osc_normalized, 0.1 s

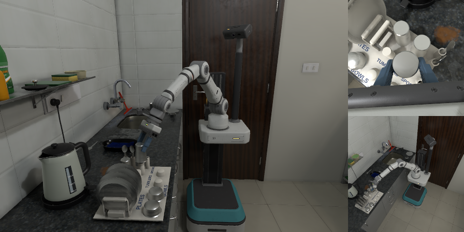R 680 -438 995, 35 -42 -83, -77 -64 0, 47. Base. Camera 1587 -224 1419, -96 -6 -29, -6 100 -2

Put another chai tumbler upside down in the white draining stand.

[0.001, -0.003, -0.020, 0.000, 0.000, 0.000, 0.21, 0.000, 0.000, 0.000]
